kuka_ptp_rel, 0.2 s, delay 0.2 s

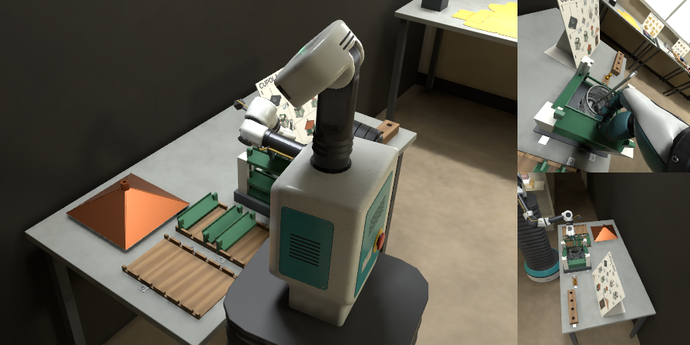R joints 9 44 89 10 -101 99, 379 -587 210, 8 4 -100, -25 -97 -6, 0, tips 15 39 124, 24 52 126, 6 53 125, -10 43 56, -22 42 51. Torso joints 458. Base. Camera -277 768 1222, 38 -72 -58, -88 -47 1

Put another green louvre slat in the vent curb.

PTP_REL {A1 -0.66, A2 0.44, A3 0.55, A4 0.73, A5 0.37, A6 0.77}
